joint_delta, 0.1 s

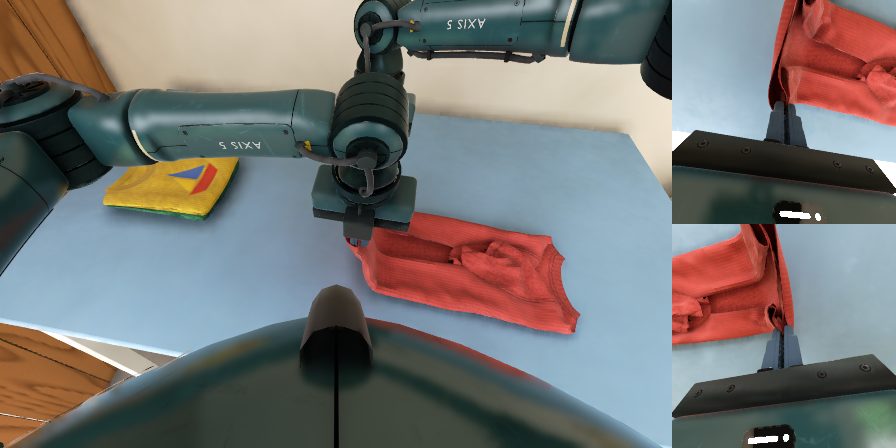R joints 102 13 -113 71 -65 80 63, 513 -56 922, -14 2 -99, 21 98 -1, 4. L joints 82 11 -85 110 -106 96 -95, 367 -34 923, 16 -3 -99, -20 -98 -1, 4. Torso joints 365. Base. Head 0 52. Camera 104 0 1286, 62 0 -79, 0 -100 0

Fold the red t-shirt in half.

R500502500501500499500497 L500498500499500500500497 B500498500 E501500
